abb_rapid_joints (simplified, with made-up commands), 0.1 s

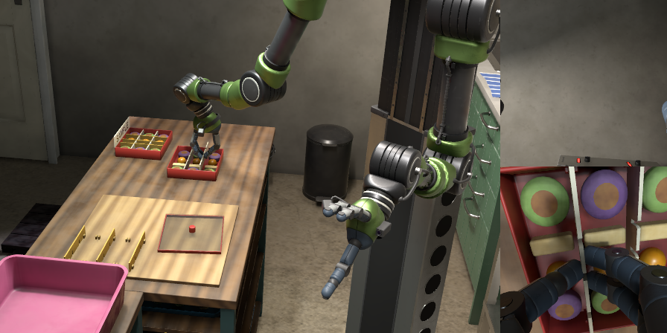R joints 82 19 60 -23 -105 -40, 110 -680 59, 5 -9 -99, 74 -66 10, 0, tips 0 -8 145, 12 7 146, -12 8 146. L joints 20 -15 135 0 -69 0, 531 383 423, 94 34 0, 0 0 -100, 126, tips 0 75 145, 12 -74 147, -12 -74 147. Torso joints 768. Base. Camera 1175 1027 1023, -53 -72 -45, -81 58 3
T_ROB_R: MoveAbsJ [81.7,19.3,60.0,-23.4,-104.7,-39.9], v10, fine, tool0;
T_ROB_R: g_MoveTo 0.0;
T_ROB_R: Set_thumb [0.0,-7.8,144.8];
T_ROB_R: Set_index [11.5,7.3,146.2];
T_ROB_R: Set_middle [-11.5,7.7,146.2];
T_ROB_L: MoveAbsJ [19.9,-15.3,134.5,0.0,-68.9,0.2], v10, fine, tool0;
T_ROB_L: g_MoveTo 126.1;
T_ROB_L: Set_thumb [0.0,75.2,145.4];
T_ROB_L: Set_index [11.5,-74.0,146.6];
T_ROB_L: Set_middle [-11.5,-74.0,146.6];
Set_torso [768.0];
Set_base [0.0,0.0,0.0];

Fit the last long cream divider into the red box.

T_ROB_R: MoveAbsJ [82.3,20.5,57.9,-22.5,-104.6,-40.8], v100, fine, tool0;
T_ROB_R: Set_thumb [0.0,1.2,140.9];
T_ROB_R: Set_index [11.5,-0.1,143.2];
T_ROB_R: Set_middle [-11.5,0.7,143.0];
T_ROB_L: Set_index [11.5,-74.1,146.5];
T_ROB_L: Set_middle [-11.5,-74.1,146.5];
Set_base [-0.2,0.1,0.0];
